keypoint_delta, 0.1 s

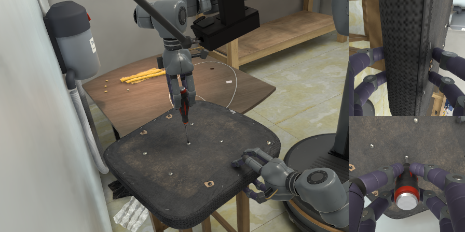R -43 502 858, 0 100 0, 20 0 -98, 8, tips 22 -14 176, 22 14 176, -22 14 176, -22 -14 176. L 125 706 724, -55 43 72, -26 -90 34, 64, tips 22 46 175, 22 -37 175, -22 -37 175, -22 46 175. Camera 873, -7 54 84, 99 14 0

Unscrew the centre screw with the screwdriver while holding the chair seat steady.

R500503500501499492498499508t500505500i500496500m500495500r500503500 L500500500504517495497490504t500468492i500544483m500543483r500450483
